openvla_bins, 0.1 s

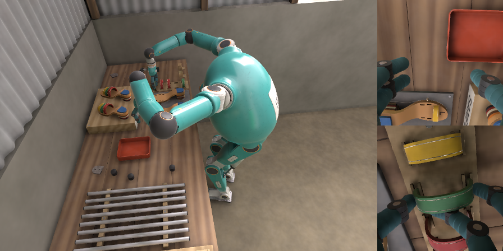R -241 -297 1611, 4 71 71, 5 -71 70, 39, tips 0 -37 145, 12 45 147, -12 -6 143. L -201 -27 1108, 5 71 70, -100 9 -1, 73, tips 0 46 145, 12 -44 146, -12 -44 147. Base. Camera 956, -4 -71 -71

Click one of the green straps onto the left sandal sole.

128 119 116 128 128 128 47 128 128 128 128 128 128 128 128 128 128 128 128 128 128 128 147 128 128 128 128 128 128 128 128 128 128 128 128
